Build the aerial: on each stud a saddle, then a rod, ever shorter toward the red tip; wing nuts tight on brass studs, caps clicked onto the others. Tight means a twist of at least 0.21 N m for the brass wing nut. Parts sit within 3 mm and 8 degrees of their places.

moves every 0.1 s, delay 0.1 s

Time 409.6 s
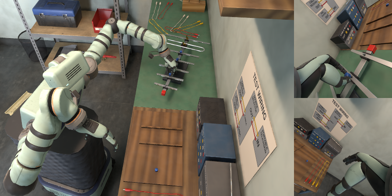C549 R467674352500600500595500469081t513490603i518589604m503590605e407684327 L537755515500600500419500558004t513473604i513450606m506462553e454706563

hold
L498499499500501499500
L499500499
L499501500
L499502500
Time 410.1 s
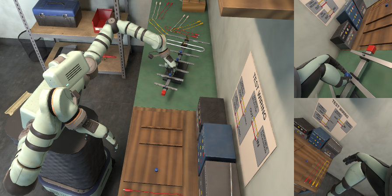C549 R467674352500600500595500469081t513490603i518589604m503590605e407684327 L537755515500600500419500559004t513473604i513450606m506462553e454706563

L499502500
L499502500
L499502499
L499502499
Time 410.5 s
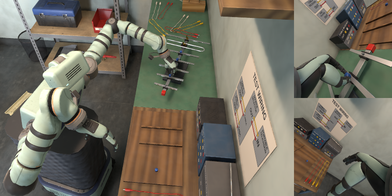C549 R467674352500600500595500469081t513490603i518589604m503590605e407684327 L537757515500600500419500559004t513473604i513450606m506462553e454706563

L499501500
hold
hold
Lt501495499i501505499
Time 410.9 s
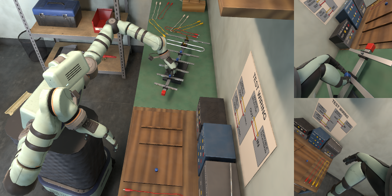C549 R467674352500600500595500469081t513490603i518589604m503590605e407684327 L537758515500600500419500559004t513473604i513450606m506462553e454706563

L499498500501500501500t500501500i500501500
Li500499500
L499496499t500502500i500499500
L499491499t500502500i500498500
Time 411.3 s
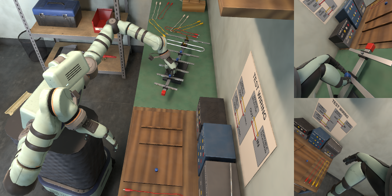C549 R467674352500600500595500469081t513490603i518589604m503590605e407684327 L537758515499600501419499559006t513475605i513449606m506462553e454706563

L499488500t500502500i499497500
L498490500t500505500i499493500m500501503
L497494499t500503500
Li500497499m500501506
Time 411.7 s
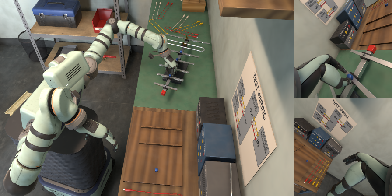C549 R467674352500600500595500469081t513490603i518589604m503590605e407684327 L537755515500600501419499559011t513477605i512446606m506462554e454706563

L499498500m500500504
Lt500495500i500506500m499500506
Lt500493500i500505500
Li501506500
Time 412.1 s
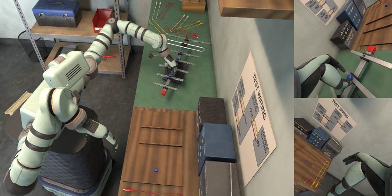C549 R467674352500600500595500469081t513490603i518589604m503590605e407684327 L537754515499600501419499559012t513478605i512444606m506463560e454706563

Lt500494500i501507500m500500501
Lt500495500
Lt500495500i501506500
Lt500494499i501507499
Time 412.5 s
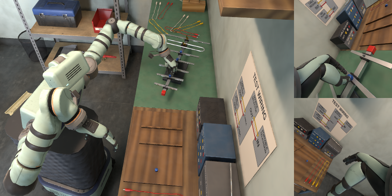C549 R467674352500600500595500469081t513490603i518589604m503590605e407684327 L537754515499600501419499559000t513471605i513451606m505464563e454706563

Lt500494500
Lt500496498i500505498
Lt502485494i503515494m500500498
Lt501491497i502509497m500500497
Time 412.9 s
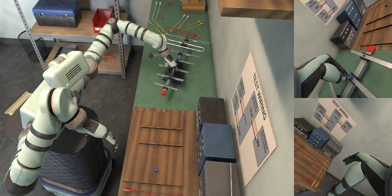C549 R467674352500600500595500469081t513490603i518589604m503590605e407684327 L537754515499600501419499559000t513466605i514457605m505464563e454706563

L499499500t501496499i501504499
Lt501497499m500500497
L499500500
L499501500m500500498
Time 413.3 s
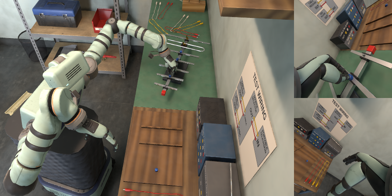C549 R467674352500600500595500469081t513490603i518589604m503590605e407684327 L537754515499600501419499559000t513466604i514457606m505463559e454706563

L498502499
L498503499
L499503500
L499504500t501493497i501507497
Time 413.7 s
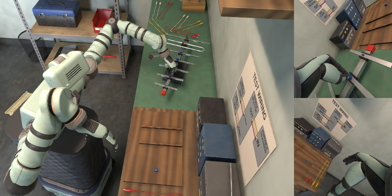C549 R467674352500600500595500469081t513490603i518589604m503590605e407684327 L537756515500600501419499559000t513466604i514457605m505463557e454706563

L499505500m500500501
L499505501t501493498
hold
Lm500500501
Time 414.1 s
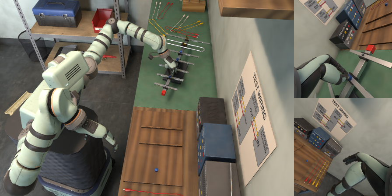C549 R467674352500600500595500469081t513490603i518589604m503590605e407684327 L537756515500600500419500559000t512466604i514457605m505464558e454706563

hold
Lt501493498
L499504501
L499500501
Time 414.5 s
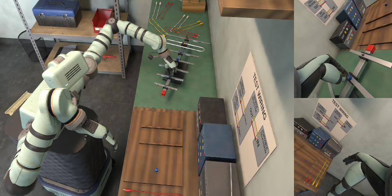C549 R467674352500600500595500469081t513490603i518589604m503590605e407684327 L537756515500600501419500559000t512466604i514457605m505464559e454706563

L499497500
L498496495499500500500
L497496488t501493498i501508498
L495497477500499500500
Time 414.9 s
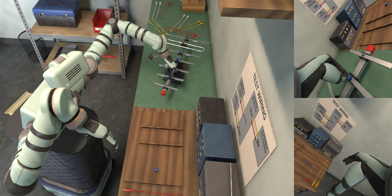C549 R467674353500600500595500469081t513490603i518589604m503590605e407684327 L537756513500600500419500559000t512465604i514457605m505464559e455706563

L494497466500498500500
L493497458500497500500t501498499i500503499m500500501
L491498452500497500500t501507500i499492500m500500502
L491498449500497500500t500513500i498483501m500500503
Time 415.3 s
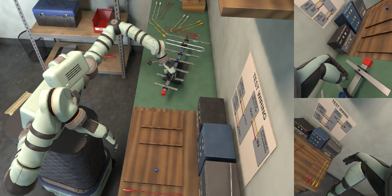C549 R467674352500600500595500469081t513490603i518589604m503590605e407684327 L535755500499600500418499557000t512466605i514457605m505464559e459707561

L491498449500497500500t500512500i499486500
L491498449499497499500
L491498450499497499500e531502473
L490497450500497500500e532501469
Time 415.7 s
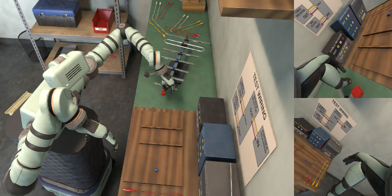C549 R467674352500600500595500469081t513490603i518589604m503590605e407684327 L531755478500600500415500553012t512478605i513443606m505464562e471709553

L490497449500498500500e531501465
L491498449499498500500t500501500e530500461
L491500450499497500500
L491503450500497500500
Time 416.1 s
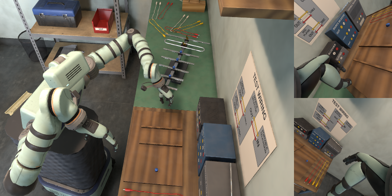C549 R467674352500600500595500469081t513490603i518589604m503590605e407684327 L527755453499600500413499549014t512479604i513442605m505464562e487708534

L491507451500497500500
L491508451499497499500
L491510451499497499500
L491510452
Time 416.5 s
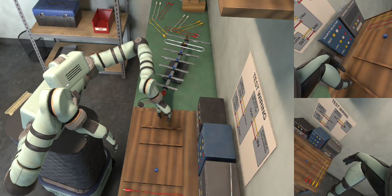C549 R467674352500600500595500469081t513490603i518589604m503590605e407684327 L524758433499600500411499545014t512479604i513442605m505464562e494709519

L491510452499498500500
L491511452499497500500
L491511452500497499500
L492510452500497499500
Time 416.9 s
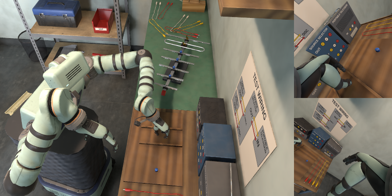C549 R467674352500600500595500469081t513490603i518589604m503590605e407684327 L520763411499600500409499541014t512479604i513442605m505464562e498712496

L492510452499497500500
L492511458499498500500
L493511465499498499500
L496509476
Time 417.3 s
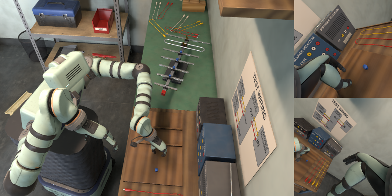C549 R467674352500600500595500469081t513490603i518589604m503590605e407684327 L516768390499600501407498537014t512479604i513442605m505464562e495715474

L498506486
L499503495
hold
hold
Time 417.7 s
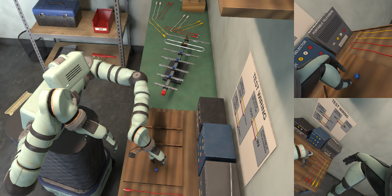C549 R467674352500600500595500469081t513490603i518589604m503590605e407684327 L515772382500600501407499536014t512479604i513442605m505464562e492718466

hold
hold
hold
L500498502500499500500
L500498503
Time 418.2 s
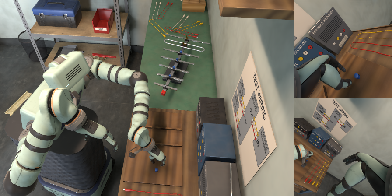C549 R467674352500600500595500469081t513490603i518589604m503590605e407684327 L515772382500600500407500536014t512479604i513442605m505464562e492719466

hold
hold
hold
L498501497
L497504494
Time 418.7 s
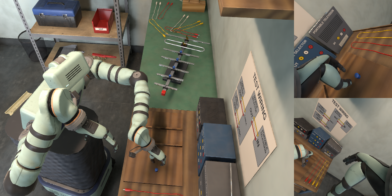C549 R467674352500600500595500469081t513490603i518589604m503590605e407684327 L515772383500600500406500535014t512479604i513442605m505464562e492718466

L496508494
L497512495e496506493
L498514498e498508495
L498513501
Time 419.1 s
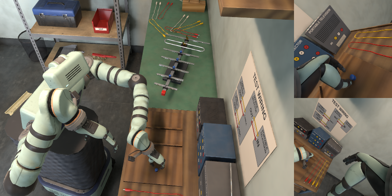C549 R467674352500600500595500469081t513490603i518589604m503590605e407684327 L514776380500600500406499535014t512479604i513442605m505464562e490720463

L499510501
L500505501
hold
hold
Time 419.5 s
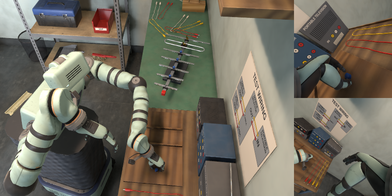C549 R467674352500600500595500469081t513490603i518589604m503590605e407684327 L514781379500600500406499535014t512479604i513442605m505464562e490723462

Lt501497500i500503500
L499499501t500495500i500505500
Lt500495500i500505500
L499499502t500496500i500506500
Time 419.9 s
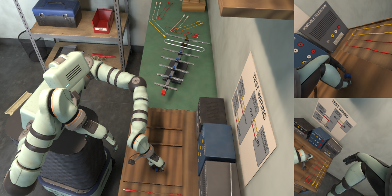C549 R467674352500600500595500469081t513490603i518589604m503590605e407684327 L514781379500600500406500535011t513477604i513445606m505464562e490723462

Lt500496500i500506500
Lt500496500i501506500
Lt500497499i501504499
Lt500493498i501507497m500500498
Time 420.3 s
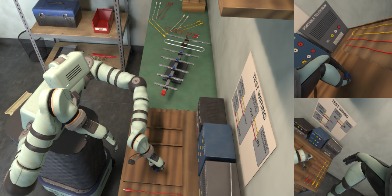C549 R467674352500600500595500469081t513490603i518589604m503590605e407684327 L514781380500600500406500535005t513474605i513449606m505464562e491723462

Lt501492497i501508496m500500497
Lt501490497i501509497
Lm500500497
L499498501
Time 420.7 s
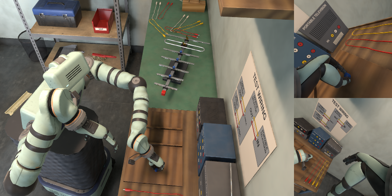C549 R467674352500600500595500469081t513490603i518589604m503590605e407684327 L514781380500600500406500535004t512473604i513451605m505463560e491723462

Lm500500497
hold
hold
L500495506m500500498
L501491513
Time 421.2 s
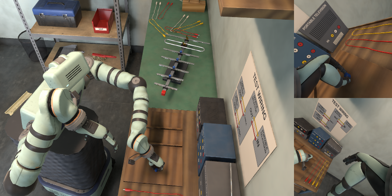C549 R467674352500600500595500469081t513490603i518589604m503590605e407684327 L514781380500600500407500535004t512473604i513451605m505463556e491723463

L502484523
L503477532499500500500m500500498
L504474540
L505472544
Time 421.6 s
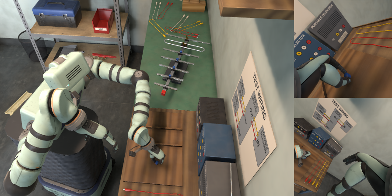C549 R467674352500600500595500469081t513490603i518589604m503590605e407684327 L515775389500600499407500536004t512473604i513451605m505463554e494719472

L505472545
L505473545
L505473545
L505474546e496484543
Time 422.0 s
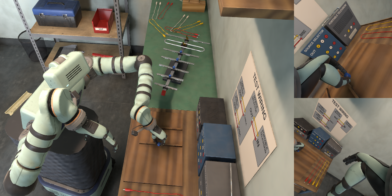C549 R467674352500600500595500469081t513490603i518589604m503590605e407684327 L518764408500600499407501536004t512473604i513450606m505463553e497711492

L505479549
L506485550
L506491551
L506496552
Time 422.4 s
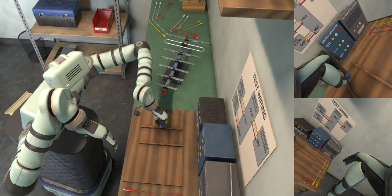C549 R467674352500600500595500469081t513490603i518589604m503590605e407684327 L521756428500600499407501536004t512473604i513450606m505463553e495706512

L506498552
L506498551
L506498551
L506499551501500500500
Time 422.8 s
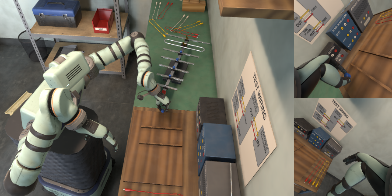C549 R467674352500600500595500469081t513490603i518589604m503590605e407684327 L524755451500600499407501536004t512473604i513450606m505463553e487707533

L506499551
L506498551
L506498551
L506498549
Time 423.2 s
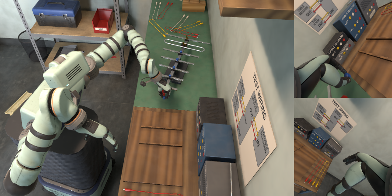C549 R467674352500600500595500469081t513490603i518589604m503590605e407684327 L527755473500600499407501536004t512473604i513450606m505463553e474708550

L505498544
L504498538
L502499526
L501499515
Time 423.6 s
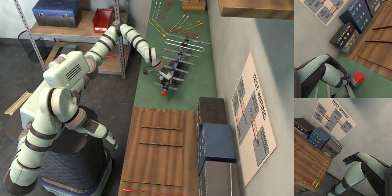C549 R467674352500600500595500469081t513490603i518589604m503590605e407684327 L530755493500600499407500536004t512473604i513450606m505463553e461707560

L500499507
hold
L499498500
hold
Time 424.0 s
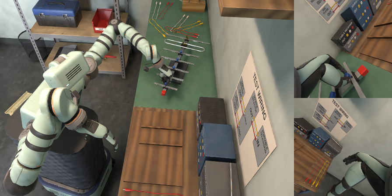C549 R467674352500600500595500469081t513490603i518589604m503590605e407684327 L530755497500600500407500536004t512473604i513450606m505463553e459706561

Lt502491498m500499499
hold
L499498498
hold
hold
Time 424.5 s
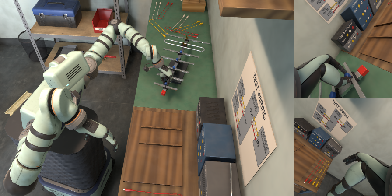C549 R467674352500600500595500469081t513490603i518589604m503590605e407684327 L530755497500600500407500536004t513473605i513450606m505462552e459706561

hold
L499499500
L499500500
L499501500
L499502500
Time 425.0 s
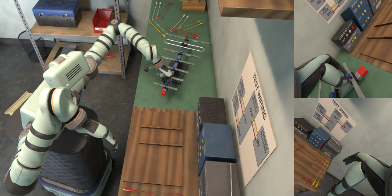C549 R467674352500600500595500469081t513490603i518589604m503590605e407684327 L530755496500600500407500536004t513473605i513450606m505462552e459706561

L499502500
L499503500
L499503500
L499502500
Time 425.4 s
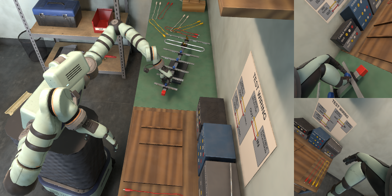C549 R467674352500600500595500469081t513490603i518589604m503590605e407684327 L530757496500600500407500536005t513473605i513450606m505462552e459707561

L499501500
hold
hold
Lt501493498i501506498
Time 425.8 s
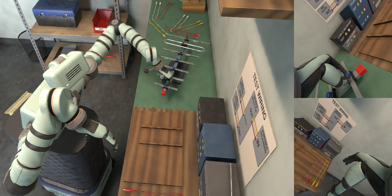C549 R467674352500600500595500469081t513490603i518589604m503590605e407684327 L530758496500600500407500536005t513473605i513451606m505462552e459707561

L499498500501500500500t500498499i500502499
L499497500t500501500i500499500
L499496500t500501500i500499500
L499492500t500502500i500498500
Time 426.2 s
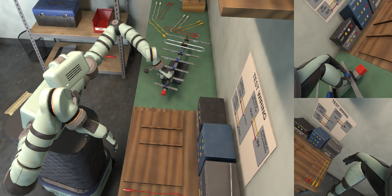C549 R467674352500600500595500469081t513490603i518589604m503590605e407684327 L530758496500600501407500536007t513475605i513449606m505462552e459707561

L498488500t500502500i499498500
L498490500t500505500i499494500m500500501
L498494500t500504500i500494500m500500502
Lt500502500i500496500m500501506
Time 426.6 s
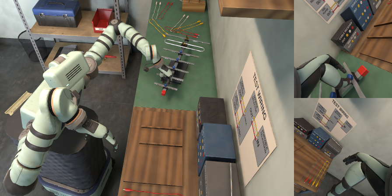C549 R467674352500600500595500469081t513490603i518589604m503590605e407684327 L530755496500600501407500536012t513478605i512445606m505462553e459706561

Lm500503505
L499498500t500495500i500504500m500501507
Lt500494500i500506500
Lt500494500i500507500
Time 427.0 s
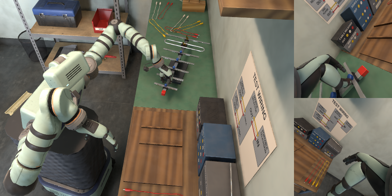C549 R467674352500600500595500469081t513490603i518589604m503590605e407684327 L530754496500600501407500536010t513477605i513444606m505464560e459706561

Lt500495500i501507500
Lt500495500i501507500
Lt500495500i501507500
Lt500495500i501507499
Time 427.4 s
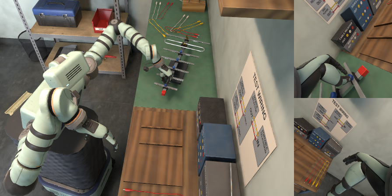C549 R467674352500600500595500469081t513490603i518589604m503590605e407684327 L530754496500600501407500536000t513471605i513452606m505464562e459706561

Lt500495500
Lt499495500
Lt500492497i501509497
Lt501488495i502513495m500500497
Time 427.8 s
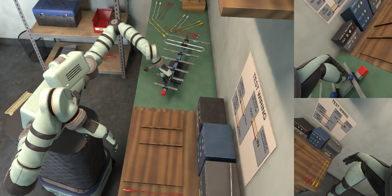C549 R467674352500600500595500469081t513490603i518589604m503590605e407684327 L530754496500600501407500536000t512466605i514457606m505464562e459706561

L499499500t501496498i501505498
L499500500m500500497
L499501500m500500498
L499501500m500500498
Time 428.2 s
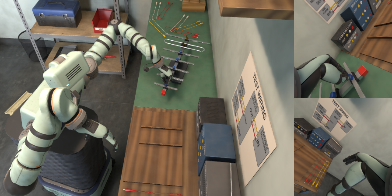C549 R467674352500600500595500469081t513490603i518589604m503590605e407684327 L530755496500600501407500536000t512466604i514458605m505464559e459706561

L499502500i501504499
L499503500
L499503500
L499504500t502485494i503516493
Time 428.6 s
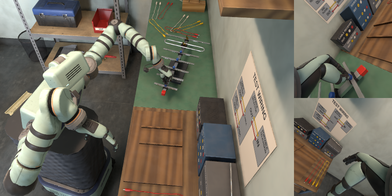C549 R467674352500600500595500469081t513490603i518589604m503590605e407684327 L530756496500600500407500536000t512466604i515458605m505464557e459706561

L499505500t502483493i503518491
Lt502488496i503513495
L499505501t501493498i501508497
Lm500500501
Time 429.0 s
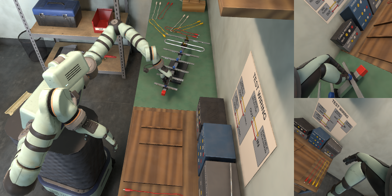C549 R467674352500600500595500469081t513490603i518589604m503590605e407684327 L530756496501600500407500536000t512465604i514458605m505464557e459707561

hold
Lm500500502
L499504501
L499500501
L498496501499500501500
L494491501t502495499i501504499
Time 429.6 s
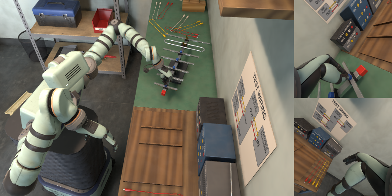C549 R467674352500600500595500469081t513490603i518589604m503590605e408685327 L530756496500600500407500536000t511466604i514459605m505464559e459707561

L488486502
L478478502t501501500i499496501m500500501
L472471502t500515501i498482502m500500502
L476467502t501522500i499475501m500500503
